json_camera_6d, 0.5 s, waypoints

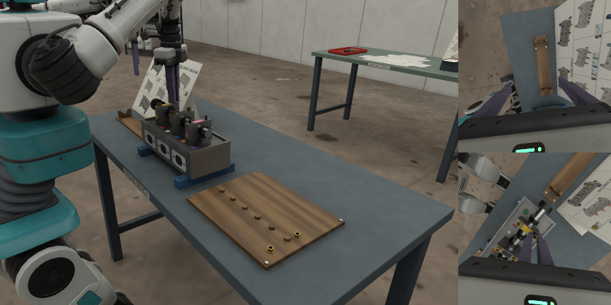R -183 -179 1128, -1 90 43, 37 -39 84, 12. L -413 -293 1276, -1 90 43, 80 -25 54, 128. Base. Camera 504, 1 -90 -43
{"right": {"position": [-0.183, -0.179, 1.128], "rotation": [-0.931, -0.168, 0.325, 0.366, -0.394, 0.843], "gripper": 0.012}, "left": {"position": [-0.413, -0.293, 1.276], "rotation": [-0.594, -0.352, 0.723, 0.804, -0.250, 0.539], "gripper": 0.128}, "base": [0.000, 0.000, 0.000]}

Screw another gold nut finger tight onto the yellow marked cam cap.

{"right": {"position": [-0.182, -0.180, 1.128], "rotation": [-0.801, -0.266, 0.536, 0.598, -0.338, 0.727], "gripper": 0.027}, "left": {"position": [-0.413, -0.293, 1.276], "rotation": [-0.594, -0.352, 0.723, 0.804, -0.249, 0.540], "gripper": 0.128}, "base": [0.000, 0.000, 0.000]}
